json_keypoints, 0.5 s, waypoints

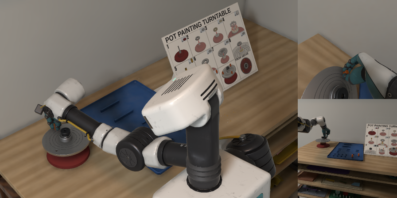R 759 -128 828, 0 0 -100, 100 -9 0, 4, tips 14 36 124, 24 54 125, 6 57 125, -10 43 56, -22 42 51. Base. Camera -356 542 1930, 56 -56 -62, -71 -71 0
{"arm": {"points": [759.0, -127.3, 948.3, 747.5, -126.5, 828.2, 771.4, -128.6, 828.3], "thumb": [14.3, 36.4, 124.5], "index": [24.0, 53.5, 125.3], "middle": [6.2, 57.3, 124.6], "ring": [-10.1, 43.1, 55.8], "little": [-22.1, 42.3, 50.9]}, "base": [0.0, 0.0, 0.000]}

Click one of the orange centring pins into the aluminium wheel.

{"arm": {"points": [759.4, -127.6, 947.8, 747.5, -126.6, 827.8, 770.4, -128.6, 827.7], "thumb": [14.0, 35.1, 124.5], "index": [24.1, 54.7, 125.5], "middle": [6.2, 57.7, 124.5], "ring": [-10.2, 43.4, 55.7], "little": [-21.7, 42.3, 50.8]}}
